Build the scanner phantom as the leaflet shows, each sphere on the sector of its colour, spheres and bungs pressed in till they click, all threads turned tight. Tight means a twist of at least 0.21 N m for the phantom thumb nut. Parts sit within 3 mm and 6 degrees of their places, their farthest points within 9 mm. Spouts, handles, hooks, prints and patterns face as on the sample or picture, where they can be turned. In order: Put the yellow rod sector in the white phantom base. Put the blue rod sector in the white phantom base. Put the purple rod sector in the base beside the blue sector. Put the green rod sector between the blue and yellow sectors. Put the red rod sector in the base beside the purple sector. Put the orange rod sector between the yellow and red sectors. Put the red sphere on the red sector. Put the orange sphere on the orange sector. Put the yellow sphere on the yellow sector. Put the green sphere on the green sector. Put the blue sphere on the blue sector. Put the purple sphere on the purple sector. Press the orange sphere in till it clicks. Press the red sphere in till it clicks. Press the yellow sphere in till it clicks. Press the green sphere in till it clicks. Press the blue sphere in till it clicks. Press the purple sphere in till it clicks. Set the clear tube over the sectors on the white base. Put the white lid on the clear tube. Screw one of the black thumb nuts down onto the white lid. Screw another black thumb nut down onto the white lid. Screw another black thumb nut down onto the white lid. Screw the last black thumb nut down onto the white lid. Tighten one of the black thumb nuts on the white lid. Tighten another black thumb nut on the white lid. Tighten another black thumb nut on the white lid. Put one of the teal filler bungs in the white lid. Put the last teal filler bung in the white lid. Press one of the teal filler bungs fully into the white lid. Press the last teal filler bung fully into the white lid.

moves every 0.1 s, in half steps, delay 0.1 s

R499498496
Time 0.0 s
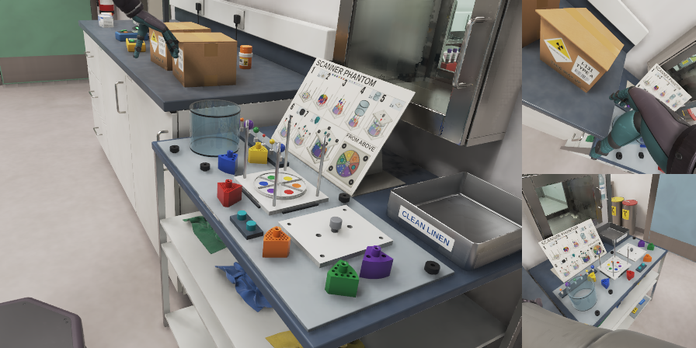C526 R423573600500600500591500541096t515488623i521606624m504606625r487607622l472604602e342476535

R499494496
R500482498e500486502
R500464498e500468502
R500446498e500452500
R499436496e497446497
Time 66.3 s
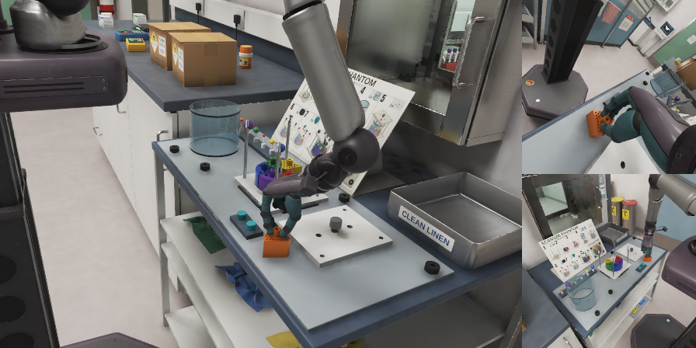C526 R517619431495600503417494556008t515534624i525556626m506556625r490540564l479539558e507495442

R498470500500502500500i498492497m500495498r500500497l500500497
R498444498500512500500t501507498i498494498m500497499r500500497
R498424498500526498500t502507498r500500497l500500498
R498406498500542500500t503508498r500500497l500501498
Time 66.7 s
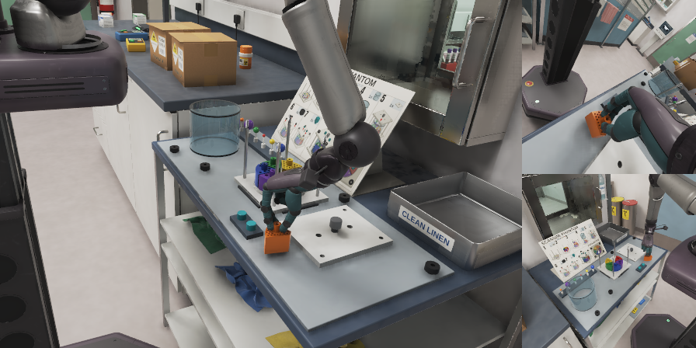C526 R517613431495600503420494559007t514534624i524556626m506556625r491540560l479539554e505488442

R498392500500556500500t503509497i498494498m500496498e463404473
R499382504500566500500t503511497i498493497r500501498l500501498e453396472
R501380514500572500500m500495498
R505390534502578500500r499501499l500501499
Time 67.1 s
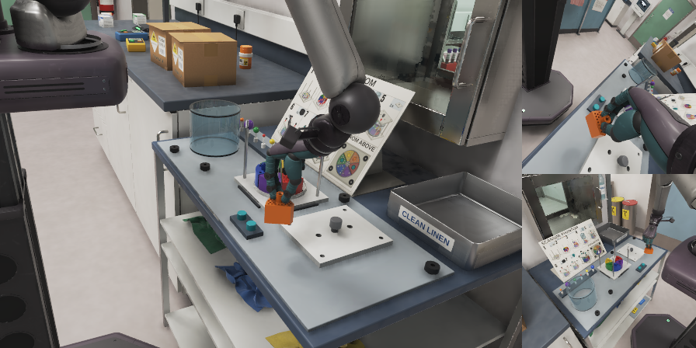C526 R517594432497600504445495583007t514534624i524556626m506556625r491540557l479540552e497469438

R511406557502580500500r499501499
R518428580502580500500m500496498l500501499
R522448600500578502500
R525462613500578500500r500502499
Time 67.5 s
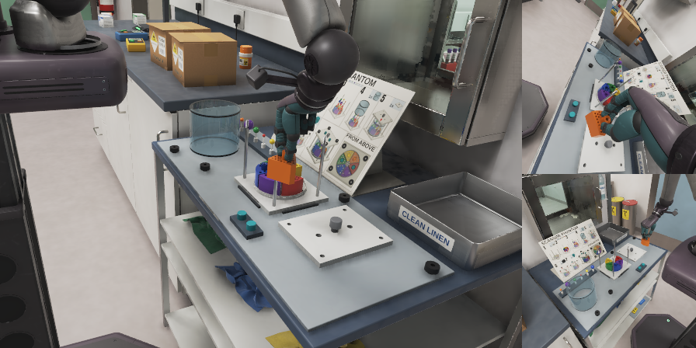C526 R520578442500600506491494599007t515534624i524556626m507556625r490541556l478541551e486454442

R527470619500576500500
R527472621502576500500
R527474621502576500500
R527474621500576498500
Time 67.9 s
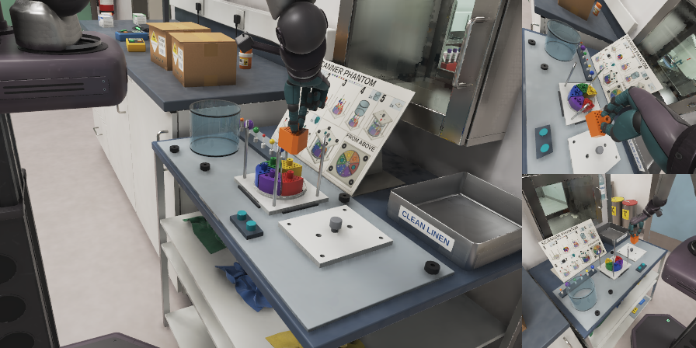C526 R525573464502600506538494592007t515534624i524556626m507556625r490543556l478542551e476446451

R525476621500576498500
R523488612500574500500e454486578
R517508595500574500500e460508607
R515532577500572500500e464534641
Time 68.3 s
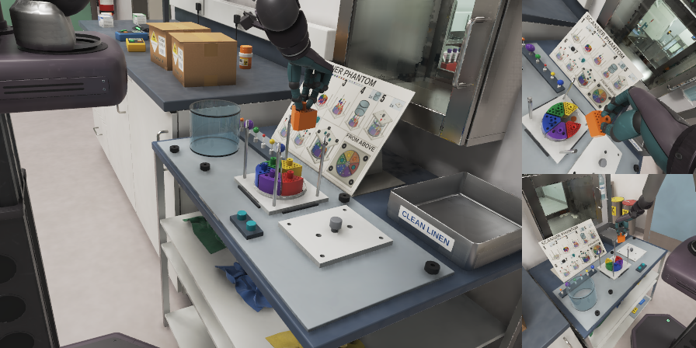C526 R530570485504600505576494564007t515534624i524556626m507556625r490543556l478542551e467442464

R511562557498574500500
R509588539498574498500
R505604521497572497500
R504608507497564495500
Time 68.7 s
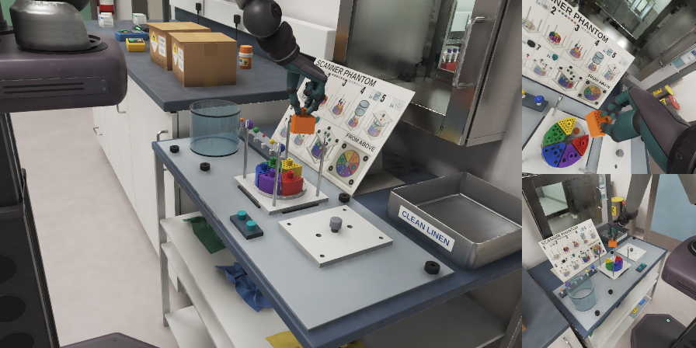C526 R532582495504600503597496523007t515534624i524556626m507556625r490543556l478542551e461457494

R502596502499554496500
R502582498499542496500
R502560498500532498500
R500542498498522498500
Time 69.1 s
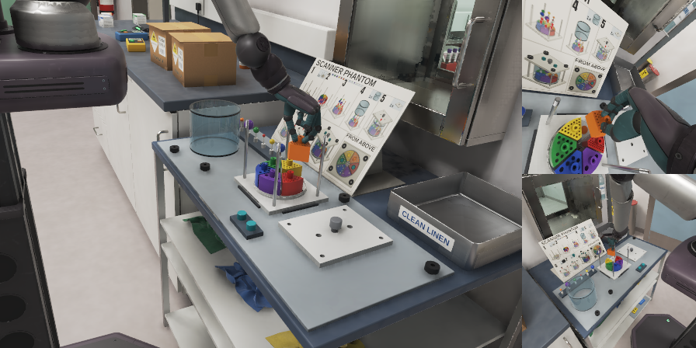C526 R532599495506600501599494491007t515534624i524556626m507556625r490543556l478542551e454477512

hold
hold
hold
R499500496
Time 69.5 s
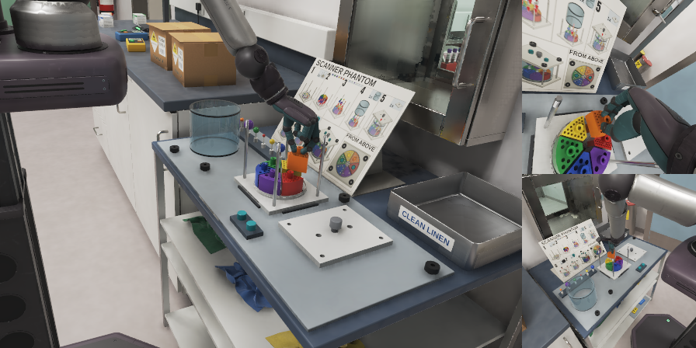C526 R532602496506600499598494484007t515534624i524556626m507556625r490543556l478542551e452481514

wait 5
R500498498
hold
R501498496
hold
Rt502512496i499493498m499497499
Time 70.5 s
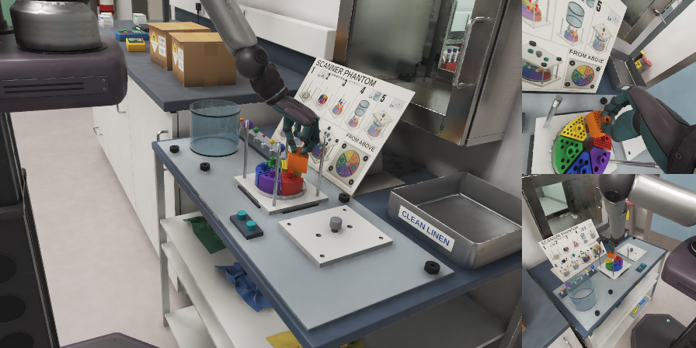C526 R532603495506600499598494484007t515534624i524556626m507556625r490543556l478542551e453482514

hold
hold
R500500498502508500500
R500502498502516502500t502509497
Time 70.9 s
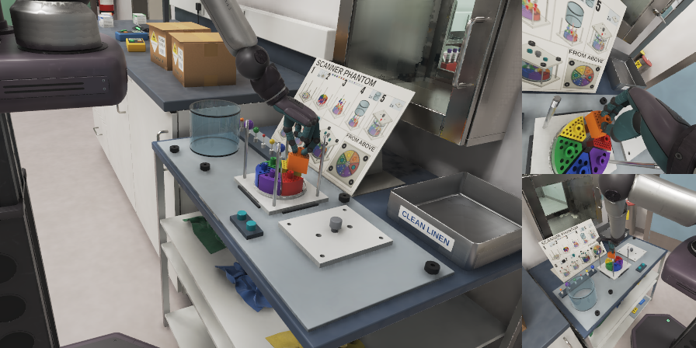C526 R532603495506600499598494484007t514535624i525556626m506556625r490543556l478542551e452482515

R500506500500522502500t502507498i498494498m500497499
R500512500500522502500
R500528498500516502500l500500501
R500544498500508500500t502508498
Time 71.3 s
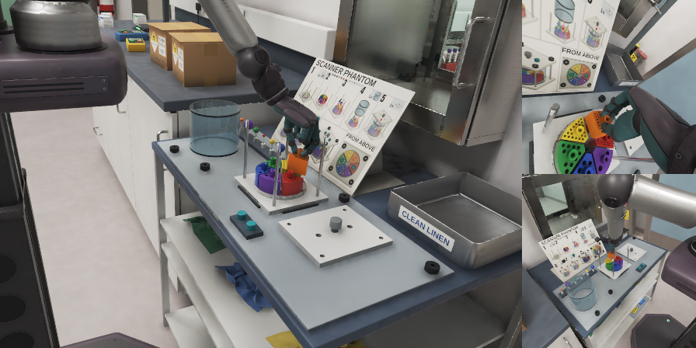C526 R532605496505600499596495472007t514534624i524556626m506556626r490543556l478542551e449487518

R499550496t503509497m500497498
R500544498t503511497i499493497m500496498
R500532498l501500500
R500522498t502508498i499494498m500498499
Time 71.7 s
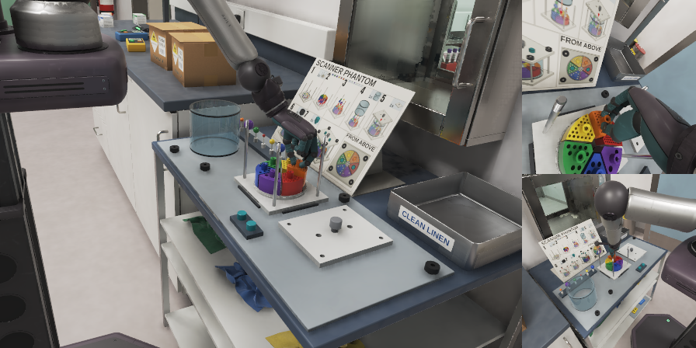C526 R532613495505600499595495470007t515534624i525556626m506556625r490543556l478542551e450495520

R499512496
hold
hold
Rt502507498i498496498
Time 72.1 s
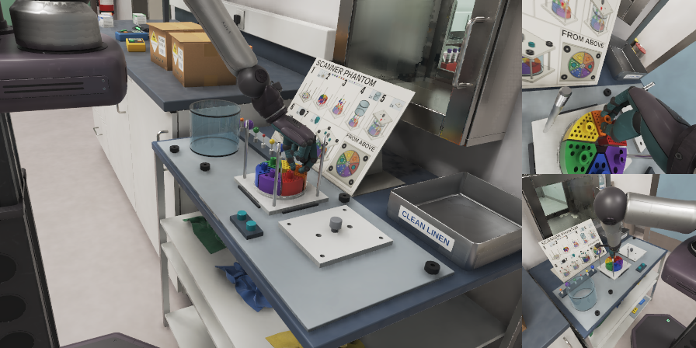C526 R532615495505600499595495469008t514533624i524556626m506556625r490543556l478542551e450496520

R500498498t501502500i499499500m500499500
Rt500499500i500501500m500501500
Rt500497500i501503500m500503500
Rt500495500i501505500m500505500
Rt501495500i500508500m500507500r500498504l501498502
Rt501495500i499506500r500499503l501497503
Rt501496500i499503499r500498506l500498505
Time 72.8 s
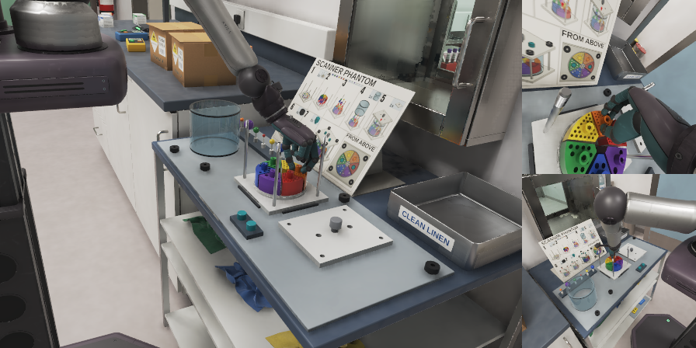C526 R533615495505600499595495470019t515529624i525563626m506563625r490542558l479540552e450496520

Rr500500504
R498496498t500501500i499499500r500499506l500500505
R498478498500498500500t500507499i499497499m500498499r500499503l501500503
R500456498500494500500t501511498i499495499m500496499r500500499l501501499
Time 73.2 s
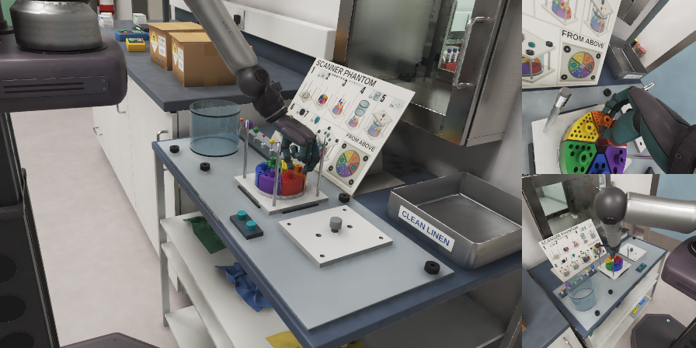C526 R532615496505600499595495470022t515527624i524564625m506564625r490541564l478539558e450495520

R499428496500486500500t501512498i499494499m500495499r500500497
R499406496500478500500t500498501i500502501m500501501r500500502l500500501
R500390498500472500500t499494502i501504501r500500502l500500502
R497384505500466500500r500500502l500500502
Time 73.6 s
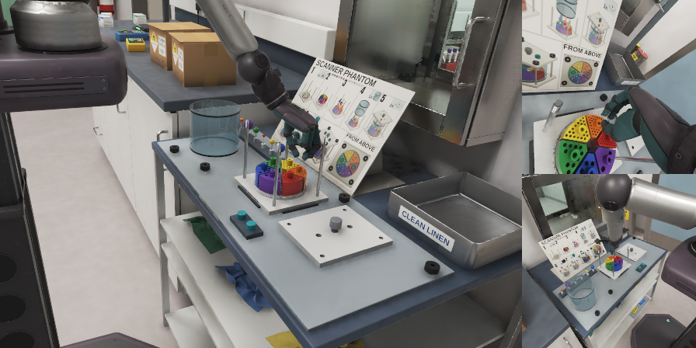C526 R532601496505600499598495479012t516535623i523561625m506562625r490540564l479539558e451478513

R487398532500460500500r500500501l500500501
R476424565502456500500
R466458594500458500500
R463484609500460500500
